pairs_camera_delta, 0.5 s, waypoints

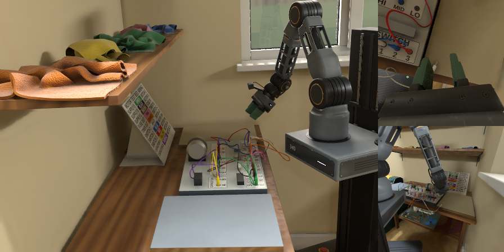R 281 -56 1853, -63 73 25, -34 -55 77, 34. Base. Camera 676, -6 -95 -31

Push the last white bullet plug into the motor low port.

position x=+17 y=+43 z=+15 rotation rx=-15.5 ry=+16.4 rz=+18.8 | base forward=+0 left=+0 turn_left=+0.0
